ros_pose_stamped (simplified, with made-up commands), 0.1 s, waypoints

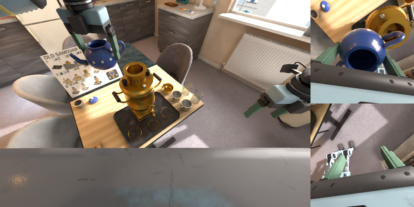R 331 -383 1052, 0 -1 -100, 0 -100 1, 88. L 491 184 1185, 0 0 -100, -16 -99 0, 102. Base. Head 0 54. Camera 146 0 1376, 58 0 -81, 0 -100 0
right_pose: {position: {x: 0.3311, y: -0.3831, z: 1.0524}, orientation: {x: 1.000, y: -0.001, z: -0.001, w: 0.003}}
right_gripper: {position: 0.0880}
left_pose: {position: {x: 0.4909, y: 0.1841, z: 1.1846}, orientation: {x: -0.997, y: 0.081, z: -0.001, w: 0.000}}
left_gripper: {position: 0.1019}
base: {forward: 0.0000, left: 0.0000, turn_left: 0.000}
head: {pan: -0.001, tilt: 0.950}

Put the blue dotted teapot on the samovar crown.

right_pose: {position: {x: 0.3307, y: -0.3833, z: 1.0529}, orientation: {x: 1.000, y: 0.000, z: -0.001, w: 0.002}}
left_pose: {position: {x: 0.5018, y: 0.1341, z: 1.1996}, orientation: {x: -0.996, y: 0.085, z: -0.002, w: 0.003}}
left_gripper: {position: 0.0919}
base: {forward: 0.0000, left: -0.0001, turn_left: 0.000}
head: {pan: 0.001, tilt: 0.944}
